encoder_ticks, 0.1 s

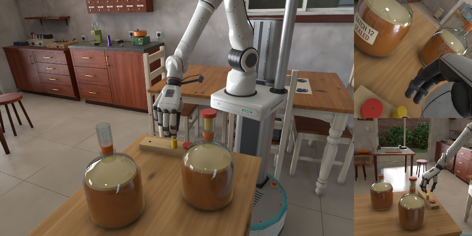R joints 22 12 135 74 32 -129, 520 -62 913, 3 1 -100, 91 41 3, 38, tips 21 37 177, 33 96 178, 9 96 178, -14 57 94, -31 55 85. Torso joints 563. Base. Camera 1199 583 1426, -66 -61 -43, -66 75 -4
2303,2181,3585,2887,2411,582,38,21,37,177,33,96,178,9,96,178,-14,57,94,-31,55,85,563,0,0,2048

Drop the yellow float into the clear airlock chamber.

2301,2211,3584,2945,2407,523,38,22,37,176,33,96,178,9,96,178,-14,57,94,-30,56,85,563,0,0,2048
